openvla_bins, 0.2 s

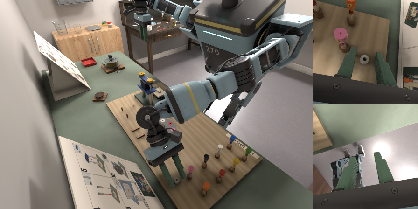R -72 -380 913, 3 77 64, -49 -55 68, 32. L 61 226 491, 42 91 0, -83 38 -42, 34. Base. Camera 522, -3 -77 -64

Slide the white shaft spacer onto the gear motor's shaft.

128 128 128 128 128 128 74 129 129 129 128 128 128 78 128 128 128
